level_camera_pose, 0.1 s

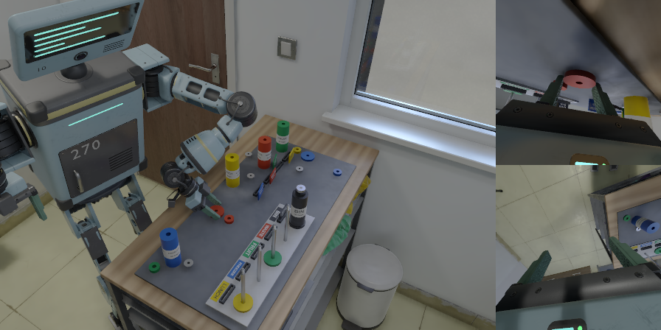R -505 667 577, 7 100 -6, 59 0 81, 110. L -108 1000 962, 64 77 -1, 1 0 100, 55. Base. Camera 1025, 0 64 77, 100 0 0
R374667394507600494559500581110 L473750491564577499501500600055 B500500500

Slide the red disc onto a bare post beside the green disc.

L473750491564577499501500600048
